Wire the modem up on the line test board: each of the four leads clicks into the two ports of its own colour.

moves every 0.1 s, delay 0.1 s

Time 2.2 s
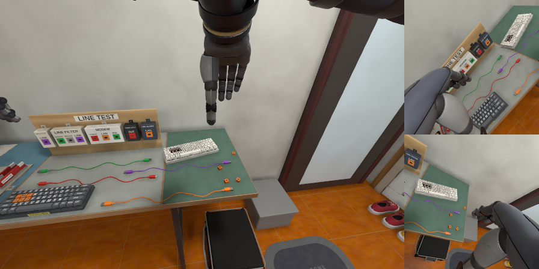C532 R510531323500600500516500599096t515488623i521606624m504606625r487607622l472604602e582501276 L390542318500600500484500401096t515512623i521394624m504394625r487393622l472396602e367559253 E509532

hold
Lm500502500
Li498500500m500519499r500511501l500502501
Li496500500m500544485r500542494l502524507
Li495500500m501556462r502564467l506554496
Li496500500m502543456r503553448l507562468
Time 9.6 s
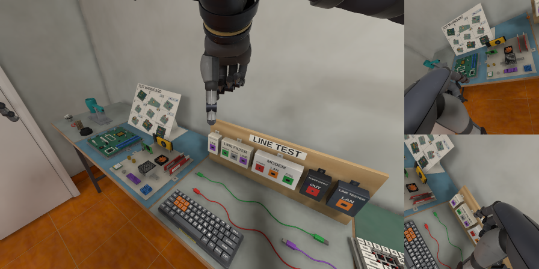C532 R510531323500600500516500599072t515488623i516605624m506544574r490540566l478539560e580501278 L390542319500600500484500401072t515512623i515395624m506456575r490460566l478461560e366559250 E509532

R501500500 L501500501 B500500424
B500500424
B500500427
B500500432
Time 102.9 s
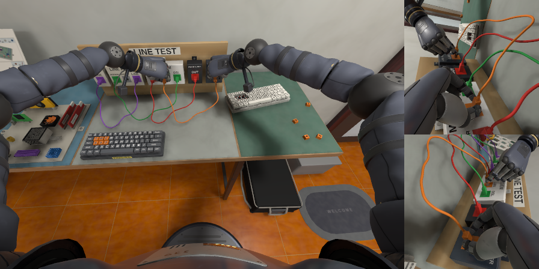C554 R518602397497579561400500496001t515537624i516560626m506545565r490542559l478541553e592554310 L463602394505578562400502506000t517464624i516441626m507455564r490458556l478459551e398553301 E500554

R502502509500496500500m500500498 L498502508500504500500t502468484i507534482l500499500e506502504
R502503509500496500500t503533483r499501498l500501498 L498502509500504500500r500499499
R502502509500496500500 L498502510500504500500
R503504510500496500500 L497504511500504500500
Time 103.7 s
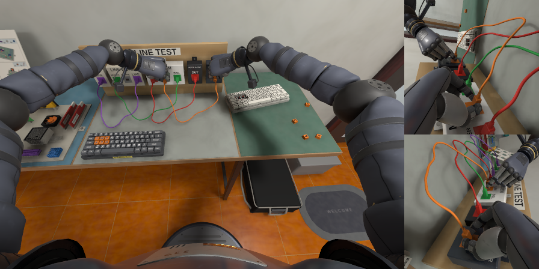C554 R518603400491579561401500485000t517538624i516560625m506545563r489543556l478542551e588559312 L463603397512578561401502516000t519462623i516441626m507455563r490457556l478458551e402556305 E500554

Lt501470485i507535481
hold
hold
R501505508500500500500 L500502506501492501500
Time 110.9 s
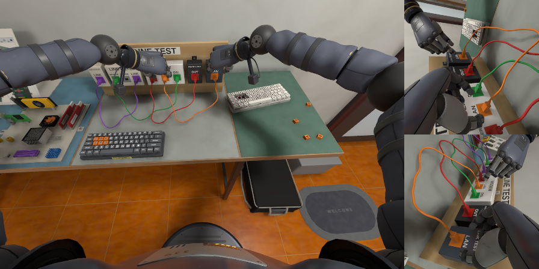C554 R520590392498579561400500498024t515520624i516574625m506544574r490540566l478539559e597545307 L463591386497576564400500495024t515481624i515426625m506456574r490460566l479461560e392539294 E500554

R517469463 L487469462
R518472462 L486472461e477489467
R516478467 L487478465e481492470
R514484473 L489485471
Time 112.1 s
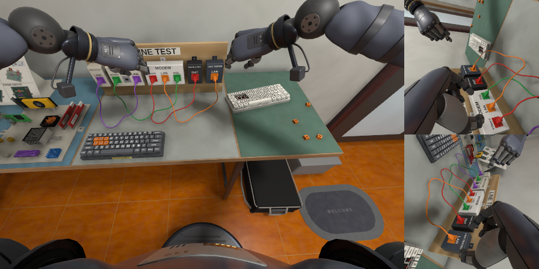C554 R532570366498579561400500498025t515520624i516574625m506544574r490540566l478539559e618533290 L453571359497577564400500495025t515481624i515426625m506456574r490460566l479461560e376532272 E500554

hold
hold
hold
hold
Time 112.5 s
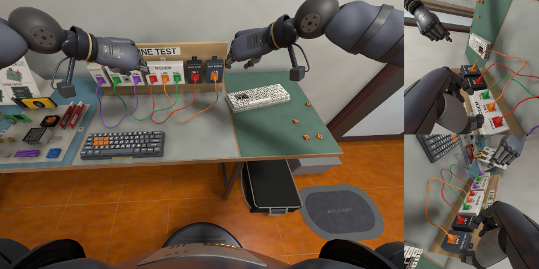C554 R532570366498579561400500498025t515520624i516574625m506544574r490540566l478539559e618533290 L453571359497577564400500495025t515481624i515426625m506456574r490460566l479461560e376532272 E500554

hold
hold
hold
hold
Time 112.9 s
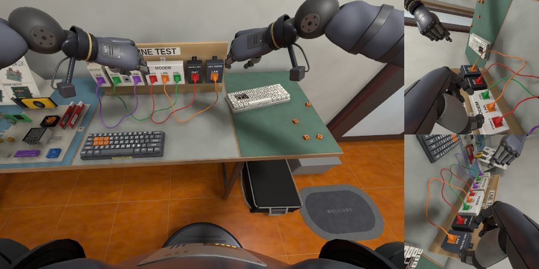C554 R532570366498579561400500498025t515520624i516574625m506544574r490540566l478539559e618533290 L453571359497577564400500495025t515481624i515426625m506456574r490460566l479461560e376532272 E500554

done
